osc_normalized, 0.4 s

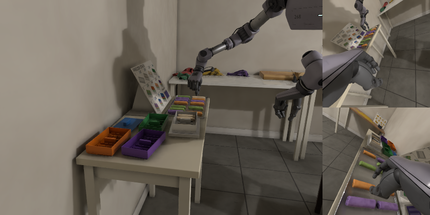R 346 -510 80, 5 8 -100, 76 64 9, 12, tips 15 27 124, 22 65 125, 5 43 74, -11 40 66, -27 38 59. L 298 140 125, 0 -4 -100, -14 99 -4, 22, tips 15 -28 124, 22 -65 126, 5 -65 125, -11 -40 66, -27 -38 59. Base. Camera 1133 867 455, -35 -89 -29, -93 37 0

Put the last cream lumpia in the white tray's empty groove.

[-0.389, -0.539, -0.055, -0.044, 0.022, -0.014, 0.74, 0.000, 0.000, 0.000, 0.000, 0.000, 0.000, 0.000, 0.000, 0.000, 0.000, 0.000, 0.000, 0.000, 0.000, 0.000, 0.000, 0.000, 0.000, 0.000, 0.000, 0.000, 0.56, 0.000, 0.000, 0.000, 0.000, 0.000, 0.000, 0.000, 0.000, 0.000, 0.000, 0.000, 0.000, 0.000, 0.000, 0.000, 0.000, 0.000, 0.000]
